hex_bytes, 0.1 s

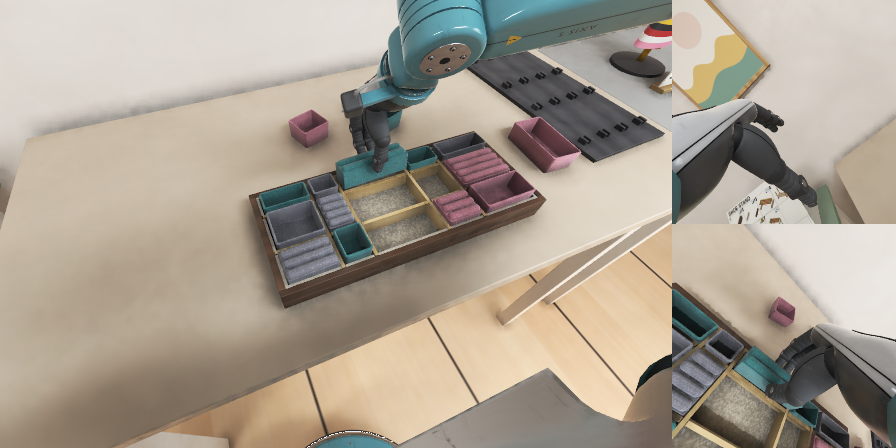R 53 320 364, 8 99 -11, -35 13 93, 28, tips 15 23 124, 22 65 126, 4 66 125. L -403 17 120, -21 82 53, 30 57 -76, 96, tips 15 12 123, 21 -106 124, 4 -106 125. Base. Head -22 54. Camera 393, 0 81 59, 100 0 0

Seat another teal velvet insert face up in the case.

80680081A79B8247FFDD8800800800800800800800800800800800800800800800000800800800800800800800800800800800800800800
